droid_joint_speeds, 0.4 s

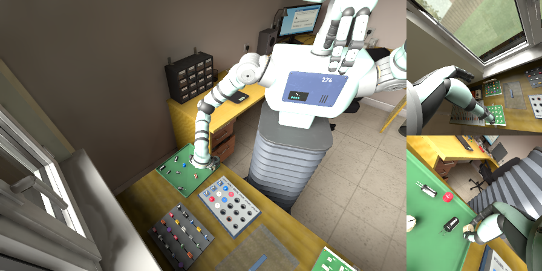R joints -5 43 -19 93 110 -127 -91, 187 -354 19, 0 0 -100, -87 50 0, 7, tips 13 23 104, 13 49 106, 5 37 59. L joints 144 27 -83 58 146 -118 103, 399 -79 740, 0 0 -100, -100 0 0, 81, tips 13 10 103, 18 -89 104, 3 -90 105. Torso joints 400. Base. Camera 777 -187 875, -67 -25 -70, -30 95 -5

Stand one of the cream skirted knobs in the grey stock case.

[0.08, 0.09, -0.04, 0.09, 0.18, 0.00, 0.22, 1.00, -0.001, -0.002, 0.001, 0.000, 0.000, 0.000, 0.000, 0.000, -0.003, 0.00, 0.00, 0.00, 0.00, 0.00, 0.00, 0.00, 0.00, 0.000, 0.000, 0.000, 0.000, 0.000, 0.000, 0.000, 0.000, 0.000, 0.000, 0.000, 0.000, 0.000]
